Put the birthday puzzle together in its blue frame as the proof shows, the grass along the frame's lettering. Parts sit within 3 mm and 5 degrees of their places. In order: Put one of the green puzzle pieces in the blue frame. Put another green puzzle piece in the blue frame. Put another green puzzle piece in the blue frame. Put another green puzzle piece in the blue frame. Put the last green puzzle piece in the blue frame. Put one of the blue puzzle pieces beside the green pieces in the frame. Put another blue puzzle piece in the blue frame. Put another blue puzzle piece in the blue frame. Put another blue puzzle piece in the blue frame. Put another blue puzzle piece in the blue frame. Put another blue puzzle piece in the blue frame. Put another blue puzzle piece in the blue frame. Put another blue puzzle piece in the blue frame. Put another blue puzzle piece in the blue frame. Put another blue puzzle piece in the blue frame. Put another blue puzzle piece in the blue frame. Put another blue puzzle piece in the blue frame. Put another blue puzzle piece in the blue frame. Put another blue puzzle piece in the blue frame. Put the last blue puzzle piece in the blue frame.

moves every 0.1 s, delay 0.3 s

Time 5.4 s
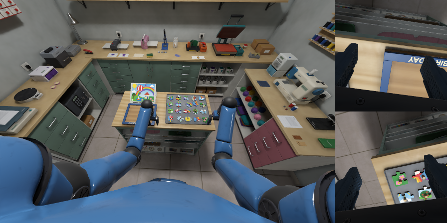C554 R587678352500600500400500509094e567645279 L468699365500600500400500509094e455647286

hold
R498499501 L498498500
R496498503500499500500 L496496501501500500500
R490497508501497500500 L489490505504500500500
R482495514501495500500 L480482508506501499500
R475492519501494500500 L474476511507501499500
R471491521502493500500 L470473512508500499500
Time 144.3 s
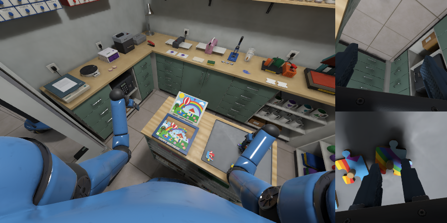C554 R638697318499600500405499531030e581648263 L433667379504594534401500512094e442646288

R500505500
R500511501
R500512500
R500510500
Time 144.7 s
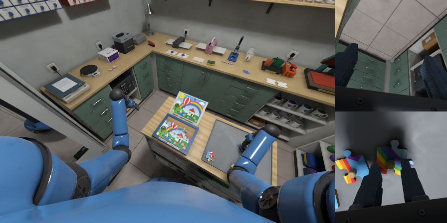C554 R639696318500600500405500531030e582648263 L433667379504594534401500512094e442646288

R500506500
hold
hold
R500499500500500500470
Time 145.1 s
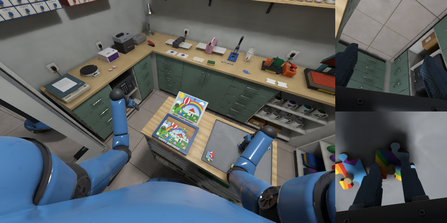C554 R639701318500600500405500531030e581648263 L433667379504594534401500512094e442646288

hold
hold
hold
hold
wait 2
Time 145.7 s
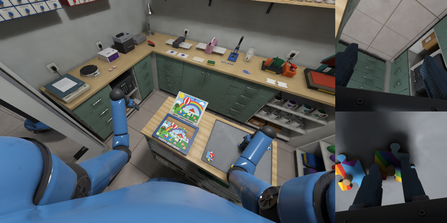C554 R639702318500600500405500531024e581648263 L433667379504594534401500512094e442646288

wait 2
R500494499
R499488500
R494481501
R487477503
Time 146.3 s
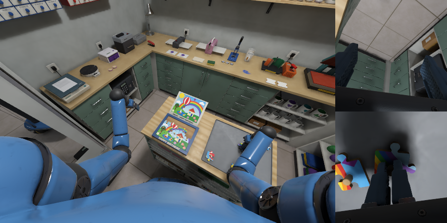C554 R639702318500600500405500531010e581648263 L433667379504594534401500512094e442646288

R471480507500499500500
R454486511
R443492513500499500500
R439497514
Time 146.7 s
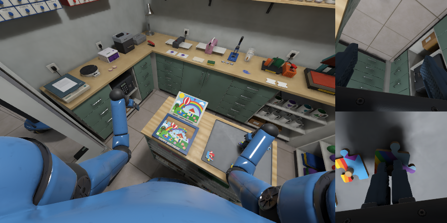C554 R636694319500600500405500531010e580648263 L433667379504594534401500512094e442646288

R437500514500498501500
R437501514
R437501515500499501500
R437501515500499501500
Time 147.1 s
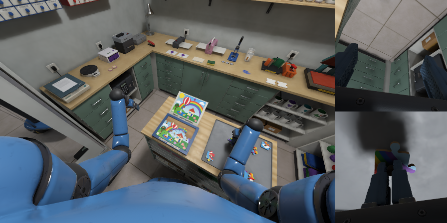C554 R613690324501600500404501529010e570651260 L433667379504594534401500512094e442646288

R437500515500498501500
R437500515
R436500515500499501500
R437501515500498501500
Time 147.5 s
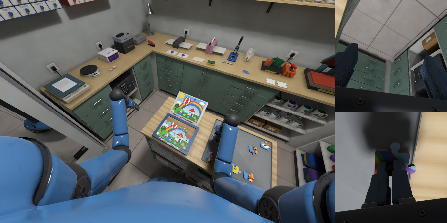C554 R586690331501600500404501527010e562653257 L433667379504594534401500512094e442646288

R442503514
R450504512
R466508509501499501500
R482511505
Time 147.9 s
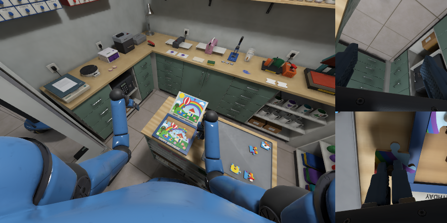C554 R558690337501600499403501524010e556652260 L433667379504594534401500512094e442646288

R493510502
R498507500500500500500
R500504500
R500501500
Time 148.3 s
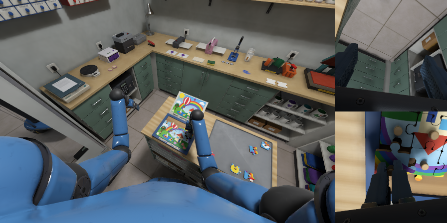C554 R543693341500600500403500523010e553651263 L434667379504594534401500512094e443646288

hold
hold
R500501500
R500503500
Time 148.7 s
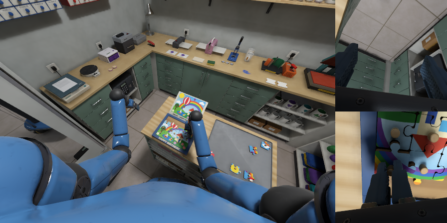C554 R542696341500600500403500523010e552651263 L433667379504594534401500512094e442646288

R500504500
R500505499
R500506500
R500506500
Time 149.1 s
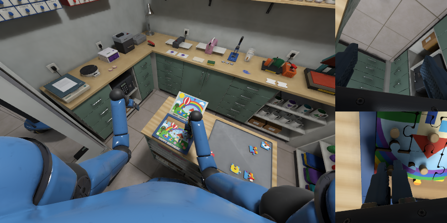C554 R542696341500600500403500523010e552652263 L433667379504594534401500512094e442646288

hold
hold
hold
R500500500500500500520
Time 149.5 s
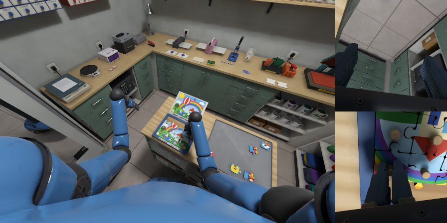C554 R542699341500600500403500523010e552652263 L433667379504594534401500512094e442646288

hold
hold
hold
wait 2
R500498499
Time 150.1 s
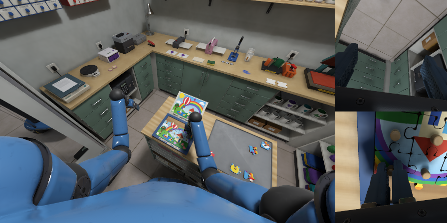C554 R542699341500600500403500523017e553652263 L433667379504594534401500512094e442646288

R500495499
R502491498
R506488496500499500500
R515489488500496500500
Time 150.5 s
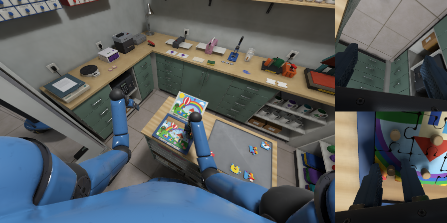C554 R542699341500600500403500523030e552652263 L433667379504594534401500512094e442646288

R527491477500494500500
R536494468500492500500
R542497463500491500500
R544499462500490500500
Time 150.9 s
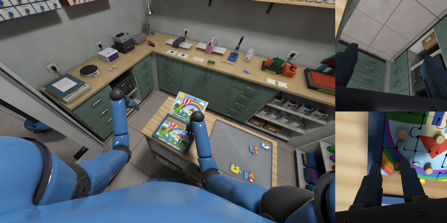C554 R545694338500600500402500521030e554652260 L433667379504594534401500512094e442646288

R544500462499490499500
R544500462499490499500
R545501463500490499500
R545501462500490499500
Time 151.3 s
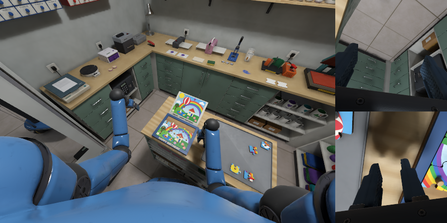C554 R563693323499600501400499507030e556655246 L433667379504594534401500512094e442646288

R545500462499490499500
R545501462499490499500
R545502462500490499500
R543504464500490499500
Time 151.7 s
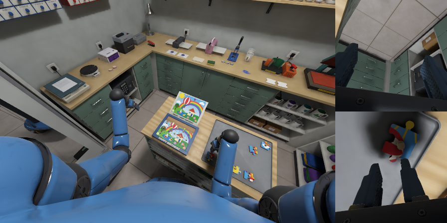C554 R582693307500600501400500492030e554655234 L433667379504594534401500512094e442646288

R539507467499491499500
R531508474499494499500
R519507484499496499500
R509504493
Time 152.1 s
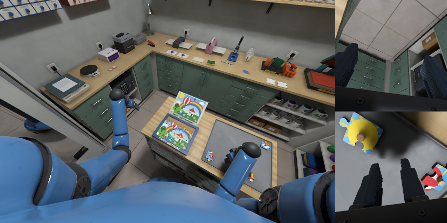C554 R601693290499600501403500477030e550655232 L433667379504594534401500512094e442646288

R503502498
hold
hold
R500505500
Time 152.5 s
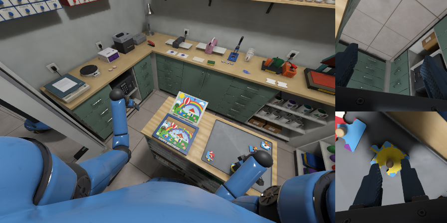C554 R610696283500600500404500470030e549655234 L433667379504594534401500512094e442646288

R500511499
R500512499
R500510500
R501506500
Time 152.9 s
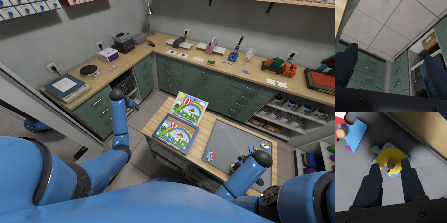C554 R611697283500600500404500471030e550655234 L433667379504594534401500512094e442646288

hold
hold
hold
R500499500500500500470
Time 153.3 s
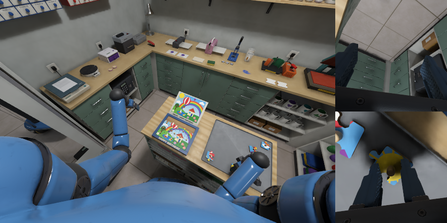C554 R611702282500600500404500471030e549654233 L433667379504594534401500512094e442646288

hold
hold
hold
hold
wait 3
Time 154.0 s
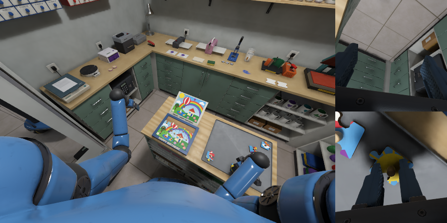C554 R611702282500600500404500471018e549654233 L433667379504594534401500512094e442646288

R500497500
R500491500
R497485502500501500500
R494479506500502500500
R484478514500506500500
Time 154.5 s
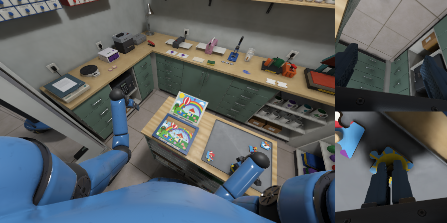C554 R611701282500600500404500471010e549654233 L433667379504594534401500512094e442646288

R471482525500512500500
R461489534500517501500
R455495541501520501500
R452499543501521501500
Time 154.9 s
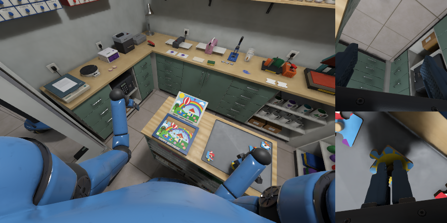C554 R607693286501600500403501475010e550655233 L433667379504594534401500512094e442646288

R452501543501521501500
R452501543500521501500
R452500543500521501500
R452500543501521501500
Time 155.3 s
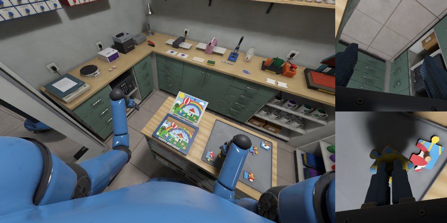C554 R588690303501600500400501504010e554655234 L433667379504594534401500512094e442646288

R452500544501521501500
R452500544501521501500
R452500543501520501500
R452499543501520501500
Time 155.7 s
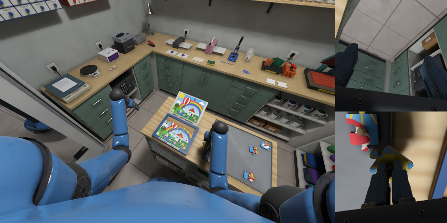C554 R567690321501600499406501535010e557655246 L433667379504594534401500512094e442646288

R451499544500521501500
R451500544500521500500
R452500543501521500500
R452499543501521501500
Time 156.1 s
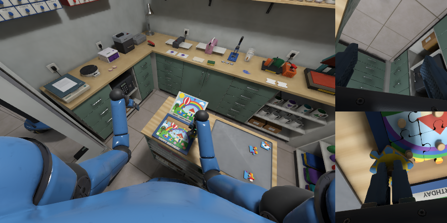C554 R546690340501600500421501562010e553652263 L433667379504594534401500512094e442646288

R452499544501521501500
R454500542501520500500
R458502538501518500500
R468505529501514501500
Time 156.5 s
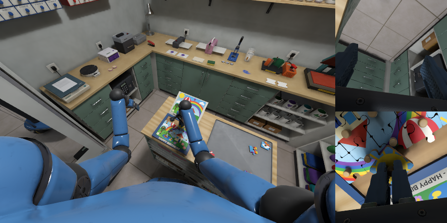C554 R525690359501600499445501583010e544643283 L433667379504594534401500512094e442646288

R481509517501509501500
R492510508
R498508503
R501505501
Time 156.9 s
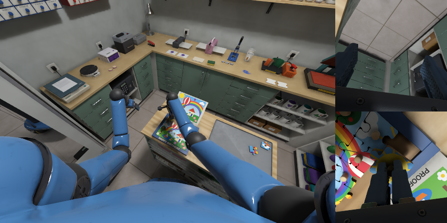C554 R507692375501600499468501595010e534627300 L434667379504594534401500512094e443646288

hold
R500501499500501500500
hold
hold
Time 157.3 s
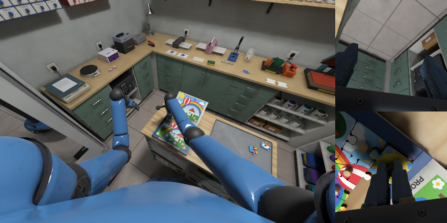C554 R505695377500600500472500596010e532624303 L433667379504594534401500512094e442646288

R500501500
R501502500
R501504500
R500505500
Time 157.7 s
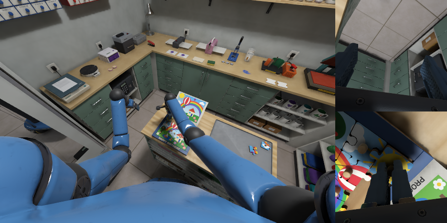C554 R505696377500600500472500596010e532624303 L433667379504594534401500512094e442646288

R500506500
R500506499
R500503500
hold
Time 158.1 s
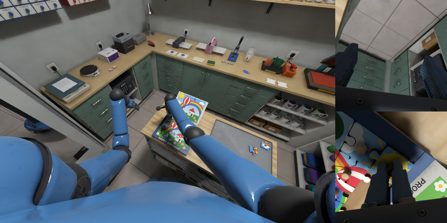C554 R505697377500600500472500596010e532623303 L433667379504594534401500512094e442646288

hold
R500500500500500500520
hold
hold
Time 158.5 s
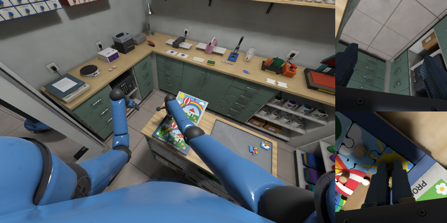C554 R505699377500600500472500596010e532623304 L433667379504594534401500512094e442646288

hold
hold
R500497499
R501493499
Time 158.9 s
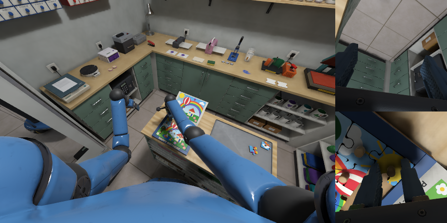C554 R505699377500600500472500596030e532623303 L433667379504594534401500512094e442646288

R504490496500497500500
R509488490500493500500
R520489479500484500500
R531492467500476500500
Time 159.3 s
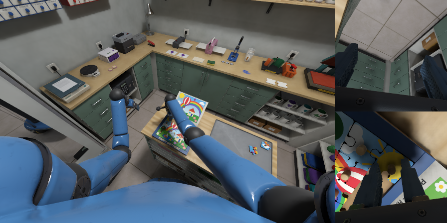C554 R505697377500600500472500596030e532624303 L433667379504594534401500512094e442646288

R539496458500470500500
R544498453499466500500
R546500451499465499500
R546501451500464499500
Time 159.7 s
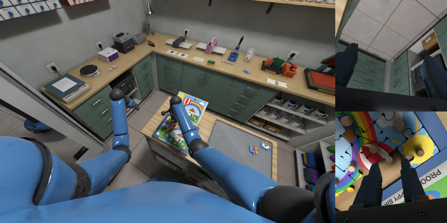C554 R516693366500600501446499584030e539636291 L433667379504594534401500512094e442646288

R546501451499464500500
R546501451499464500500
R546501452499464499500
R546501451499464499500
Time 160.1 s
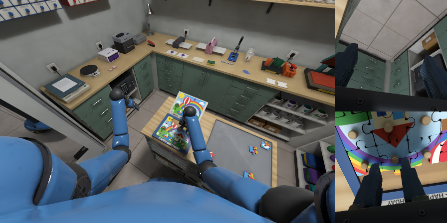C554 R536693345500600501411499545030e549649270 L433667379504594534401500512094e442646288

R545501451500465499500
R545503452500465499500
R542506456499467499500
R537508460499471499500
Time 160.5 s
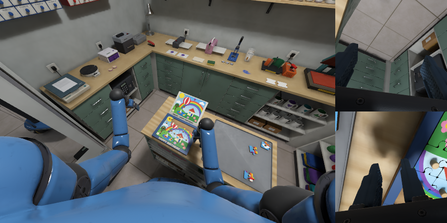C554 R556693323499600500400499492030e555654249 L433667379504594534401500512094e442646288

R526507472500480499500
R515506486500489499500
R507504494499495499500
hold
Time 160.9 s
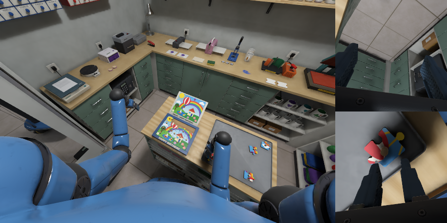C554 R572695305499600500414500449030e554655231 L433667379504594534401500512094e442646288

hold
hold
R500506500
R500511500
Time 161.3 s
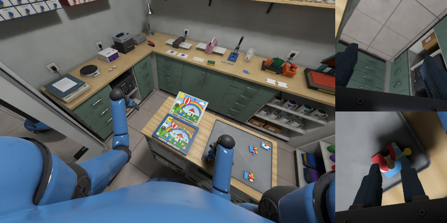C554 R575696303500600500418500443030e553654228 L433667379504594534401500512094e442646288

R500512500
R500510500
R500505500
R500501500
